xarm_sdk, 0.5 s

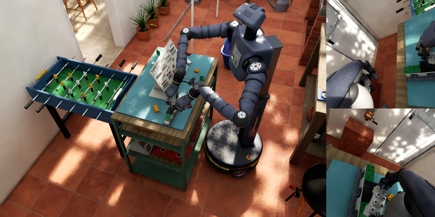R 557 56 1008, -1 -1 -100, 77 63 -1, 57, tips 15 11 125, 23 83 126, 6 83 125, -10 42 56, -22 41 51. L 520 222 1104, 0 0 -100, -100 0 0, 35, tips 15 -12 111, 15 -81 112, 6 -43 74, -10 -40 66, -21 -39 59. Base. Camera 702 1341 2437, -3 -65 -76, -99 13 -7
right.set_servo_cartesian([556.7, 55.5, 1007.7, -179.4, 0.2, 129.2])
right.set_gripper_position(508)
right.move_thumb(15.2, 10.8, 124.5)
right.move_index(23.3, 83.2, 125.5)
right.move_middle(5.8, 83.2, 125.3)
right.move_ring(-9.9, 42.2, 56.2)
right.move_little(-21.7, 41.0, 51.2)
left.set_servo_cartesian([519.8, 221.6, 1104.0, -179.8, 0.1, -89.9])
left.set_gripper_position(314)
left.move_thumb(15.2, -11.9, 111.0)
left.move_index(15.3, -81.2, 111.9)
left.move_middle(6.4, -43.4, 73.7)
left.move_ring(-9.6, -40.0, 66.1)
left.move_little(-21.5, -39.0, 59.5)
base.move(0.0, 0.0, 0.0)

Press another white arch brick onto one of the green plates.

right.set_servo_cartesian([608.6, 140.1, 985.1, -180.2, -0.1, 149.0])
right.set_gripper_position(378)
right.move_thumb(17.5, 45.6, 117.4)
right.move_index(22.0, 65.1, 123.4)
right.move_middle(5.5, 65.0, 121.3)
right.move_ring(-10.0, 42.4, 56.1)
right.move_little(-21.3, 41.0, 51.1)
left.set_servo_cartesian([519.7, 221.7, 1103.9, -179.8, 0.0, -89.9])
left.set_gripper_position(315)
left.move_thumb(15.2, -11.7, 111.0)
left.move_index(15.2, -81.2, 111.8)
left.move_middle(6.4, -43.0, 73.0)
left.move_ring(-9.7, -40.1, 65.6)
left.move_little(-21.3, -38.9, 59.5)
